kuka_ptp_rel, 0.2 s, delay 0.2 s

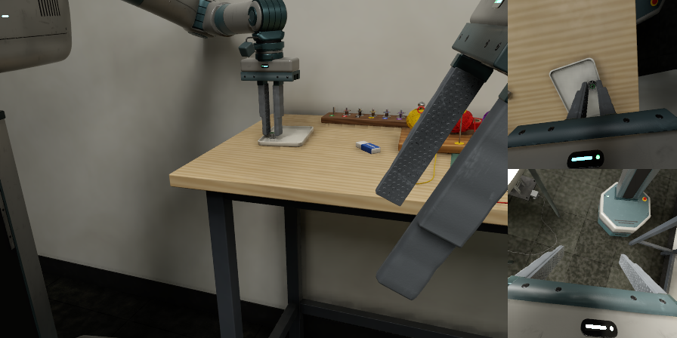R joints 88 37 -97 59 -76 108 -152, 639 -368 142, -47 2 -88, 8 100 -2, 128. L joints 42 64 -57 125 68 -92 127, 448 357 24, 0 0 -100, -95 31 0, 20. Torso joints 716. Base. Camera 593 -671 289, -18 93 -33, 98 17 -6

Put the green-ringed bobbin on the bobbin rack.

L: PTP_REL {A1 2.71, A2 0.98, A3 1.77, A4 -0.35, A5 3.59, A6 -2.28, A7 -1.27}
L: GRIP(15.8)
